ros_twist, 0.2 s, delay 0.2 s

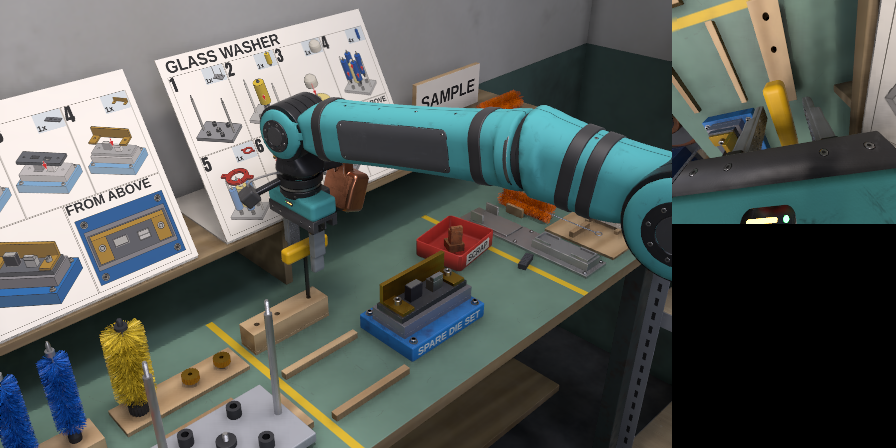R 836 152 120, 0 0 -100, 100 4 0, 48. Camera 18 713 749, 69 -53 -50, -62 -78 -4

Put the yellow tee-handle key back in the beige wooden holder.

twist: {linear: {x: -0.015, y: -0.006, z: 0.139}, angular: {x: 0.01, y: -0.45, z: 0.00}}
gripper: {position: 0.048}
